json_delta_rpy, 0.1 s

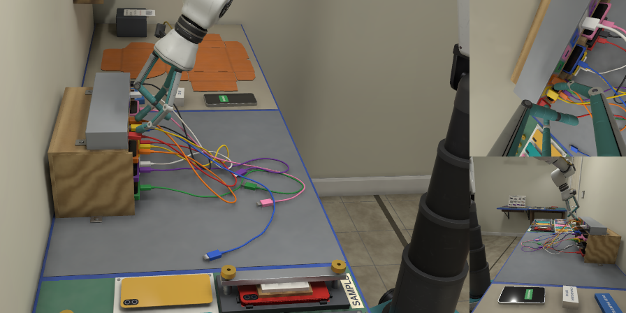R 697 -266 1043, 49 -14 -86, -78 37 -50, 60, tips 0 53 154, 27 7 197, -26 11 198. Base. Camera 1067 763 1596, -44 -74 -50, -87 48 5

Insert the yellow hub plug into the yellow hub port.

{"arm": {"position": {"x": -3.8, "y": 1.3, "z": 0.2}, "index": {"index_x": -4.1, "index_y": -1.9, "index_z": 0.7}, "middle": {"middle_x": 4.3, "middle_y": -3.6, "middle_z": 0.5}}}
